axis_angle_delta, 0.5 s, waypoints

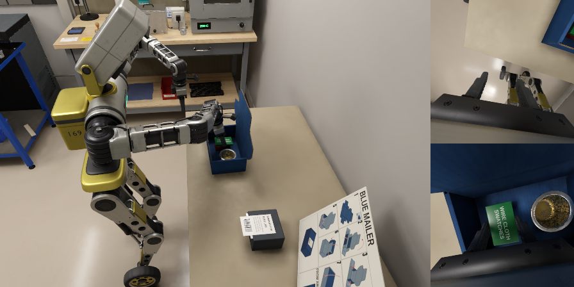R 502 79 51, 27 -1 -96, -5 -100 0, 54. L 329 270 150, 0 0 -100, 0 -100 0, 60. Base. Camera 267 -887 945, 15 72 -68, 98 -20 0

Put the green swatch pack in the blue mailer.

right position: 0.0 0.0 -1.8; rotation: 0.44 -0.40 0.80 0.1; gripper: 4.4
left position: 0.0 0.0 0.0
base: 0.0 0.0 0.0
